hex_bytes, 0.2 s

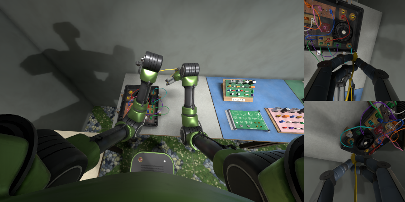R 115 582 518, -57 80 21, -64 -27 -72, 0, tips 0 -11 147, 12 10 144, -12 -2 138. L -6 489 508, -4 95 30, 0 -30 95, 0, tips 0 10 147, 12 -11 144, -12 2 138. Base. Camera 802, 0 85 52, 100 0 0

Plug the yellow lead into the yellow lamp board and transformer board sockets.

5C291391F80882E784FFF800800800800800800800800800A0B81385789270F6F1FFF800800800800800800800800800800800800
